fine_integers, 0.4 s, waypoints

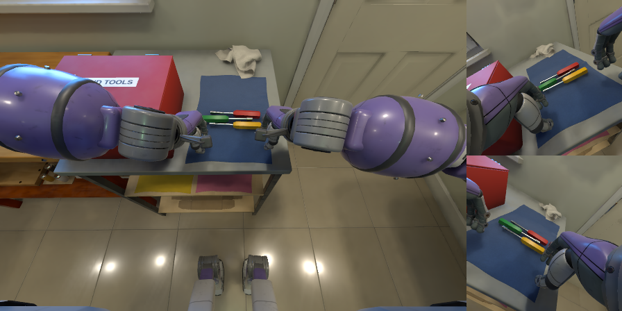R 407 -89 917, 0 12 -99, 100 0 0, 31, tips 15 24 124, 21 70 125, 4 70 125, -12 71 122. L 398 84 910, 0 -14 -99, -100 1 0, 29, tips 15 -25 124, 21 -69 125, 4 -70 125, -12 -70 122. Base. Head 0 62. Camera 143 0 1316, 47 0 -88, 0 -100 0
40694,-8938,91703,-21570,-21638,-1308,3142,1520,2384,12410,2082,7016,12544,362,7038,12521,-1237,7065,12158,39809,8418,90983,21347,-21609,1527,2906,1532,-2546,12425,2102,-6865,12534,404,-7039,12522,-1206,-7020,12185,0,0,0,8,10816

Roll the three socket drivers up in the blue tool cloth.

39488,-5873,89498,-21436,-21910,-1057,3038,1501,2343,12417,2082,6916,12544,362,6938,12521,-1241,7079,12163,39894,8254,89485,21369,-21584,1472,3098,1524,-2349,12423,2103,-7026,12534,398,-7040,12525,-1209,-7007,12188,28,-8,1,10,10813
